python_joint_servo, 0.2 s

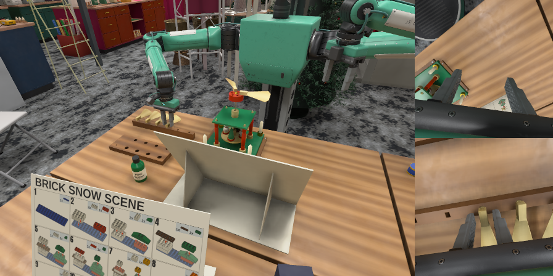R joints 86 59 -98 109 -98 78 43, 556 -317 47, 6 0 -100, 13 -99 1, 28. L joints 123 68 -95 126 115 -103 23, 412 310 312, 0 0 -100, 61 80 0, 70. Torso joints 520. Base. Camera 1243 337 606, -69 -44 -57, -52 85 -3
right.servo_j([1.506, 1.032, -1.713, 1.897, -1.719, 1.353, 0.751])
right.gripper.move(0.028)
left.servo_j([2.143, 1.183, -1.660, 2.194, 2.005, -1.794, 0.400])
left.gripper.move(0.070)
torso.move(0.520)
base.move(0.000, 0.000, 0.000)

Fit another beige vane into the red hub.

right.servo_j([1.505, 1.032, -1.713, 1.896, -1.721, 1.351, 0.751])
